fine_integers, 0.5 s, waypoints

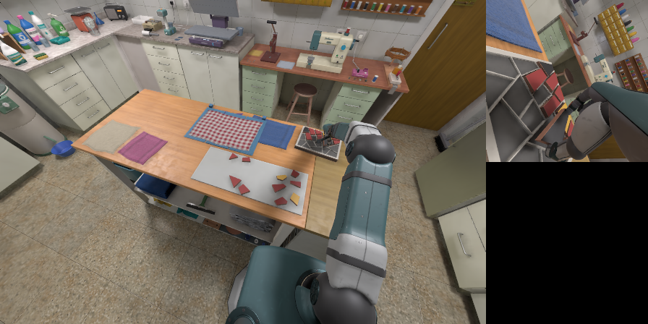R 826 -23 64, 20 -27 -94, 94 32 11, 39, tips 15 7 125, 14 80 125, 6 43 69. Base. Head 19 53. Camera 10 197 772, 57 20 -80, 33 -94 0
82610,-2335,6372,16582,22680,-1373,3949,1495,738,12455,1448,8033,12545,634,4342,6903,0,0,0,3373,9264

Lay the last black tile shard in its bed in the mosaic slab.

83392,-2957,5676,16538,22640,-1275,2498,1500,1094,12458,1495,7738,12526,632,4342,6892,-5,1,-3,3371,9263
